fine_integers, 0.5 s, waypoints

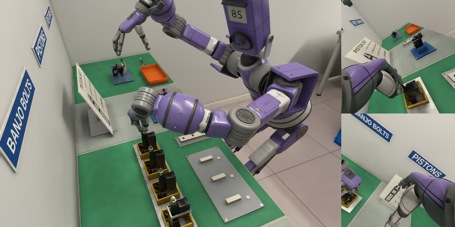R 586 -121 1182, 0 0 -100, 100 0 0, 96, tips 15 -12 123, 21 106 124, 4 106 125, -13 107 122. L 625 69 935, -1 -1 -100, -16 99 -1, 4, tips 15 -36 124, 23 -55 125, 6 -57 126, -10 -43 56. Base. Camera 733 726 1491, -26 -76 -59, -94 35 -4
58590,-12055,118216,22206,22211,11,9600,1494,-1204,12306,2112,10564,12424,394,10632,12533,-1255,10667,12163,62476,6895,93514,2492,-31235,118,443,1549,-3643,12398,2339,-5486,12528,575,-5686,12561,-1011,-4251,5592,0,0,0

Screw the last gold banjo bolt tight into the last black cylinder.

58618,-12063,118198,22210,22213,8,9600,1492,-1201,12307,2112,10562,12425,393,10631,12533,-1256,10666,12164,62543,7009,93480,3071,-31184,-32,690,1577,-3474,12419,2299,-5639,12567,576,-5837,12588,-1011,-4189,5595,5,9,0
